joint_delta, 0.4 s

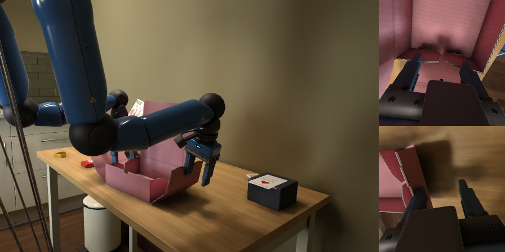R joints 14 3 102 16 -103 -10, 460 -246 104, 9 25 -96, 1 -97 -25, 59. L joints -11 5 98 8 -100 -77, 459 113 87, 2 -14 -99, -100 -1 -2, 72. Torso joints 769. Base. Camera -183 -763 390, 75 64 -16, 66 -75 3

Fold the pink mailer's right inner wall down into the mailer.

R391490542498495610511 L502504484502505497501 B500500500
